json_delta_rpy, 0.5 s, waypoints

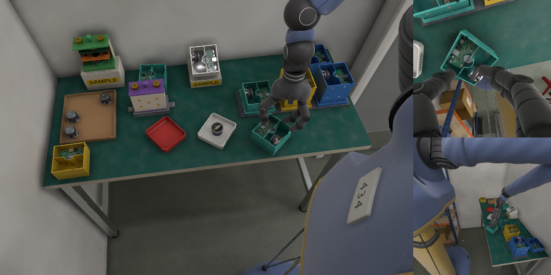R 218 -505 107, -7 19 -98, -99 -12 5, 54, tips 0 -62 177, 15 2 172, -15 27 178. Base. Camera 286 126 980, 15 -50 -85, -96 -27 -1

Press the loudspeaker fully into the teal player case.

{"arm": {"position": {"x": -12.8, "y": -14.4, "z": -0.5}, "rotation": {"roll": -9.3, "pitch": -4.6, "yaw": 47.8}, "thumb": {"thumb_x": 0.0, "thumb_y": 0.0, "thumb_z": -0.1}, "index": {"index_x": 0.0, "index_y": -0.6, "index_z": 0.1}, "middle": {"middle_x": 0.0, "middle_y": -0.2, "middle_z": 0.0}}}
